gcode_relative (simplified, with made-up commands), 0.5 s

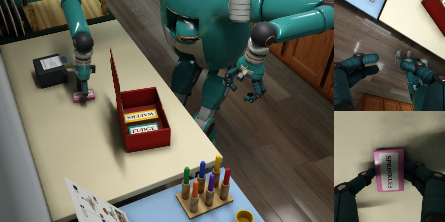R 565 -174 20, 12 -7 -99, -57 -82 -1, 50, tips 0 -34 145, 12 34 147, -12 34 147. L 385 419 211, 6 -14 -99, 0 -99 14, 36, tips 0 27 130, 12 -26 131, -12 -26 130. Base. Camera 1317 847 1039, -58 -46 -67, -62 78 1

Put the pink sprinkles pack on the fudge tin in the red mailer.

T1 G91 G1 X-1.3 Y-0.6 Z80.6 A0.0 B0.0 C0.0 S35.5
T2 G91 G1 X0.0 Y0.0 Z0.0 A0.0 B0.0 C0.0 S36.1
